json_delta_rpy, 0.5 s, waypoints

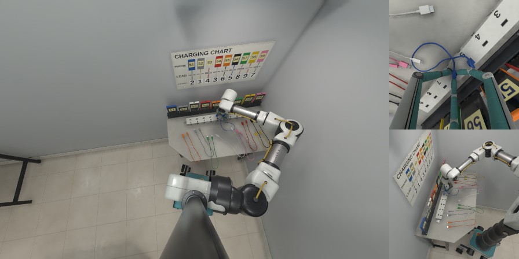R 597 -118 47, 9 -6 -99, 87 48 5, 19, tips 0 -16 199, 13 8 199, -14 8 200. Base. Camera 37 4 1090, 35 7 -93, 20 -98 0

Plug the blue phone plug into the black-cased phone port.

{"arm": {"position": {"x": 0.2, "y": 0.0, "z": -3.9}, "rotation": {"roll": 0.1, "pitch": -0.1, "yaw": 0.0}, "grip": 0.09, "thumb": {"thumb_x": 0.0, "thumb_y": 3.0, "thumb_z": 0.0}, "index": {"index_x": -2.0, "index_y": -1.1, "index_z": -0.1}, "middle": {"middle_x": 0.1, "middle_y": 0.0, "middle_z": 0.1}}, "base": {"forward": 0.0, "left": 0.1, "turn_left": 0.0}}
